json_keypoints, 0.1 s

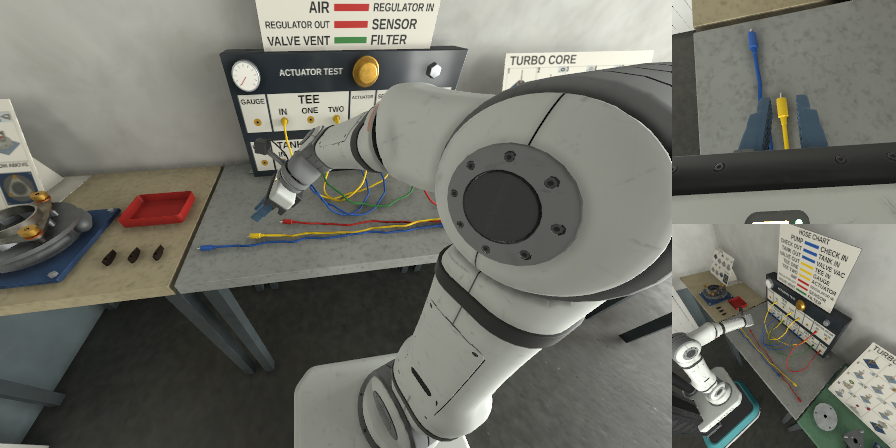R 440 266 925, 9 71 -70, 99 -12 0, 23. Base. Camera 5 139 1278, 72 -10 -69, -14 -99 0
{"arm": {"points": [429.7, 181.4, 1009.2, 419.2, 269.0, 925.1, 461.5, 263.8, 925.2]}, "base": [0.0, 0.0, 0.000]}

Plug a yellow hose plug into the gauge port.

{"arm": {"points": [431.4, 184.9, 983.5, 418.0, 272.5, 899.8, 460.5, 268.7, 899.9]}}
